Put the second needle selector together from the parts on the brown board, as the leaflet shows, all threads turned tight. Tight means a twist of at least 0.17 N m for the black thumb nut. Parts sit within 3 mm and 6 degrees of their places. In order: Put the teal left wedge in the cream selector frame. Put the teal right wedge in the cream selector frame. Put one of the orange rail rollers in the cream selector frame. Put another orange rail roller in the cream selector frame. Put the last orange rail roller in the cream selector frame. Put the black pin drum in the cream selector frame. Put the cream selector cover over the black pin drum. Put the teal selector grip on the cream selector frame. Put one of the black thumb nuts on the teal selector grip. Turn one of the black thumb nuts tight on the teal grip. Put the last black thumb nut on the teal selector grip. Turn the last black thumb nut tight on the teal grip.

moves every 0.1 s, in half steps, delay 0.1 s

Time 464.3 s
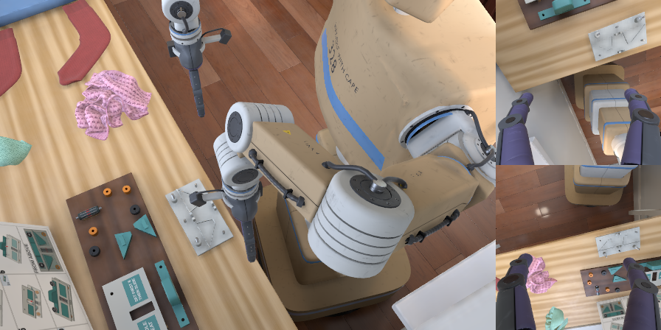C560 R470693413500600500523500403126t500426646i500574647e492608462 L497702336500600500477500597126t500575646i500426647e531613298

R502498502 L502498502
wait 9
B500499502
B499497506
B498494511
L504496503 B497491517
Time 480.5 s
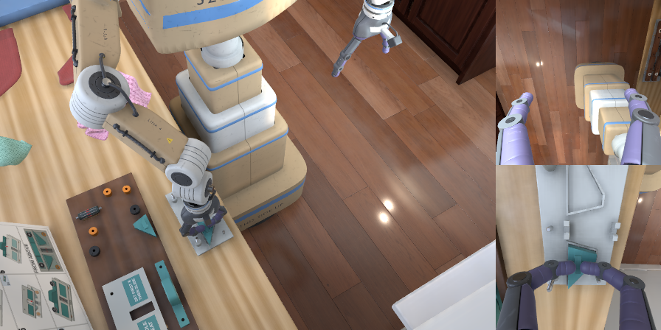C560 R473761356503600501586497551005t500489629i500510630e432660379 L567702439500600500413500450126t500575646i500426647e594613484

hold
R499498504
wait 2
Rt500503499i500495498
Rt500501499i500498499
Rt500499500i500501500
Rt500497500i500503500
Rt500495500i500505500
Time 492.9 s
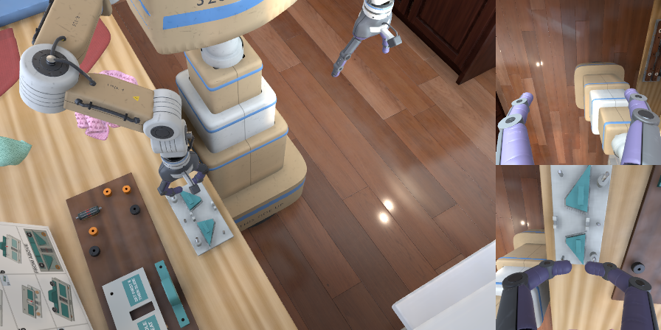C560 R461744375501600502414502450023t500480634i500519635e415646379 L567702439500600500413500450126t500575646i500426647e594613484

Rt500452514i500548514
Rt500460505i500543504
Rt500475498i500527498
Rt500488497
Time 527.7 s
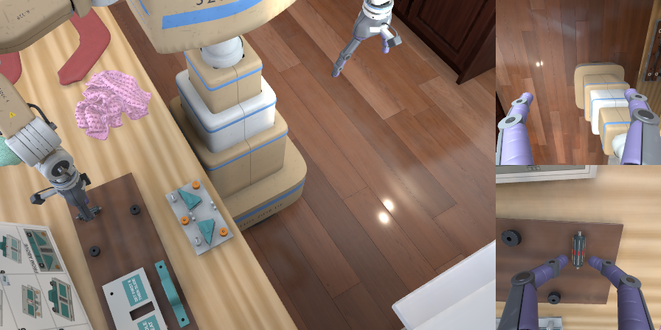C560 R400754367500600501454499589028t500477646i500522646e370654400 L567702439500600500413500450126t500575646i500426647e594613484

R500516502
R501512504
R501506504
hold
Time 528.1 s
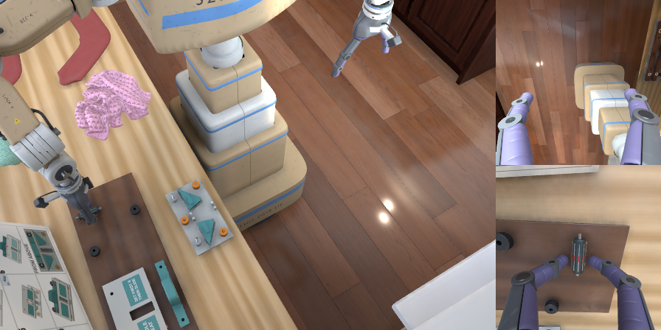C560 R400758367500600501454499589028t500477646i500522646e371655399 L567702439500600500413500450126t500575646i500426647e594613484

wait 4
R502496502
hold
hold
hold
Rt500505500i500495500
hold
Rt500505500
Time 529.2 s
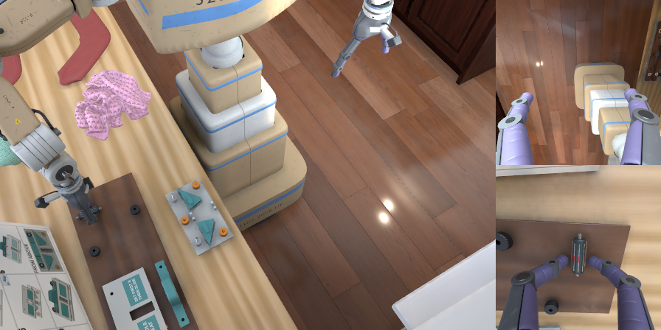C560 R400758367500600501454499589024t500480646i500520647e371655399 L567702439500600500413500450126t500575646i500426647e594613484

Rt500505500i500495500
Rt500505500i500495500
Rt500505500i500495500
Rt500503499i500496498
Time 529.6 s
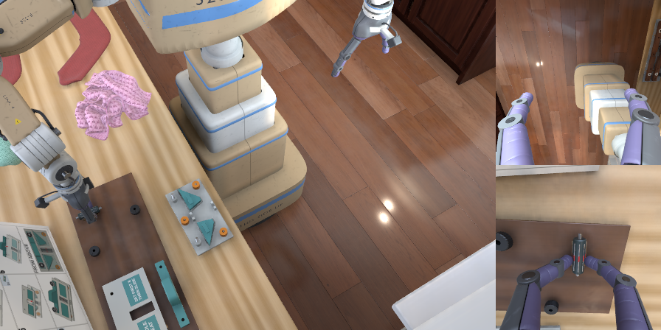C560 R400758367500600501454499589015t500484646i500516647e371655399 L567702439500600500413500450126t500575646i500426647e594613484

Rt500507497i500488495
Rt500512494i500482491
Ri500481492
R502492502t500513494i500481492
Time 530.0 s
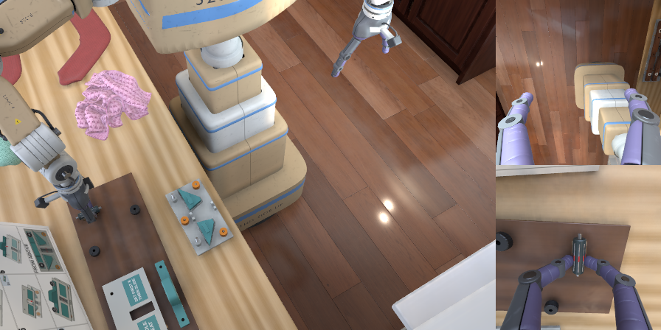C560 R400758367500600501454499589012t500486646i500514646e371655399 L567702439500600500413500450126t500575646i500426647e594613484

R502482502
R504470503
R512456502
R534452503
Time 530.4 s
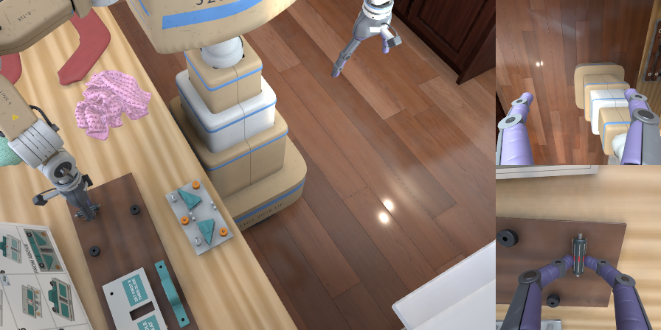C560 R401753367500600500454500589012t500486645i500514646e370654400 L567702439500600500413500450126t500575646i500426647e594613484

R560456504500498500500
R584466504
R598480504e562488448
R604492504502498500500e579490442
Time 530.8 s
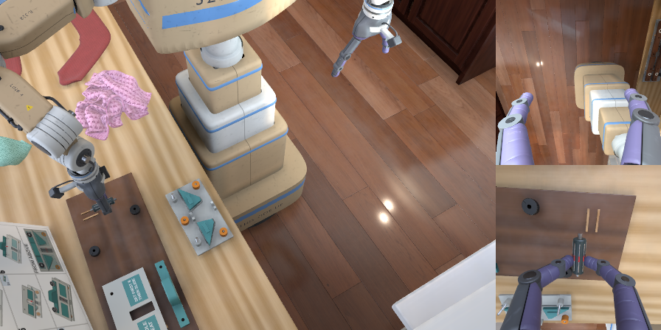C560 R418746367500600500453500588012t500486645i500514646e378652393 L567702439500600500413500450126t500575646i500426647e594613484

R606494505e584494447
R606496505500498500500
R606494505
R606494505500498498500
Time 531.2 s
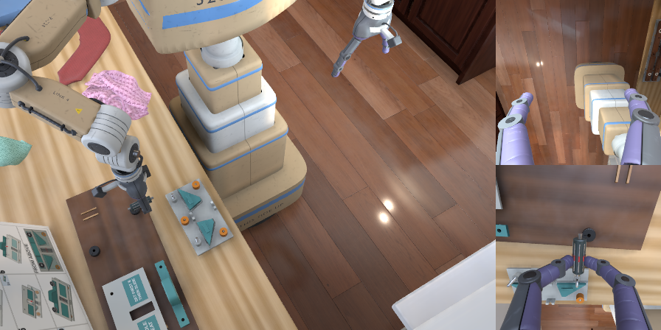C560 R438746368499600500452499588012t500486645i500514646e392651385 L567702439500600500413500450126t500575646i500426647e594613483

R608496505500496498500
R604500504
R596506505500498500500
R580516505
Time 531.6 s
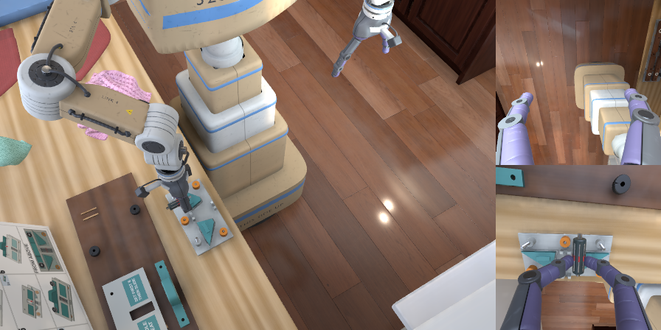C560 R463747368500600501450499587012t500486645i500514646e417653378 L567702439500600500413500450126t500575646i500426647e594613484

R558526504498498500500
R534528505
R514524504
R502514502
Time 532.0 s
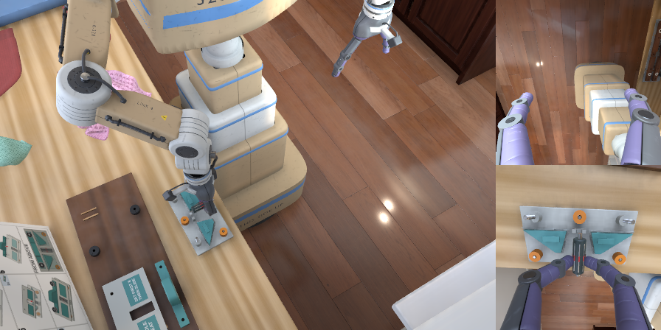C560 R472753369499600501450499586012t500486645i500514646e427657379 L567702439500600500413500450126t500575646i500426647e594613484

R498506500
hold
hold
hold
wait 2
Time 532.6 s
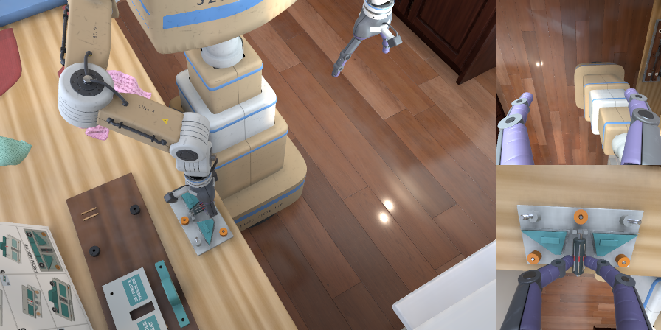C560 R472754368500600500450500586012t500486645i500514646e427658379 L567702439500600500413500450126t500575646i500426647e594613484

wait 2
R497504504
R495510503498500502500
R496512501
R500508502
R500506502
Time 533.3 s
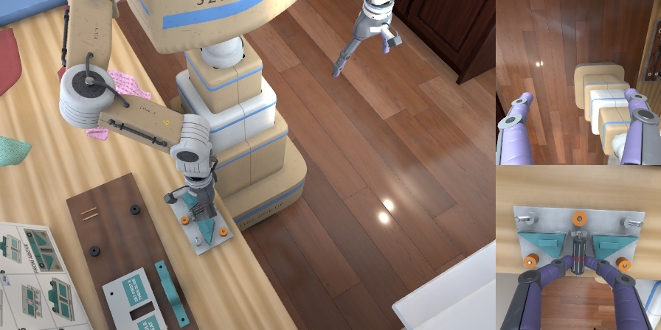C560 R471756368499600500450500586012t500486645i500514646e427659379 L567702439500600500413500450126t500575646i500426647e594613484

R500506502
R500508502
R500506502
hold
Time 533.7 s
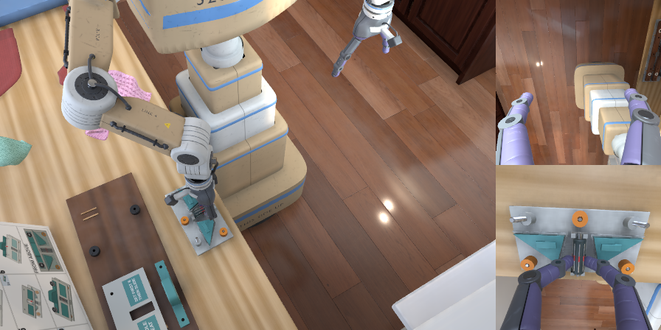C560 R471758368499600499450500586012t500486645i500514646e428661379 L567702439500600500413500450126t500575646i500426647e594613484

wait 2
Rt500506498i500490497
Rt500501500i500499500
Rt500498500i500502500
Rt500497500i500503500
hold
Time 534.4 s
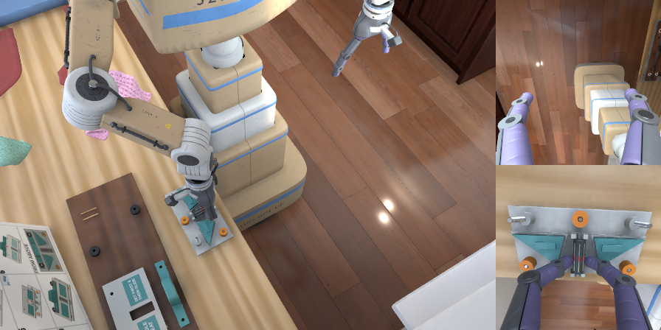C560 R472759368499600499450500586017t500484646i500517647e427660379 L567702439500600500413500450126t500575646i500426647e594613484

hold
R500498502t500499500
Rt500498500
R499494504i500501500
R499486504e504488499
R500482502
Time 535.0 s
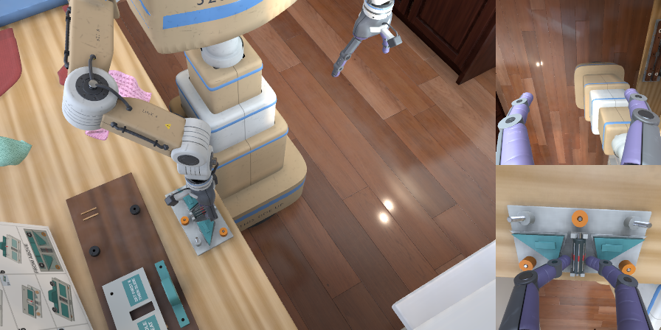C560 R472758369499600499450500586022t500481646i500519647e427659379 L567702439500600500413500450126t500575646i500426647e594613484

R498482502
R500484502
hold
R500496502
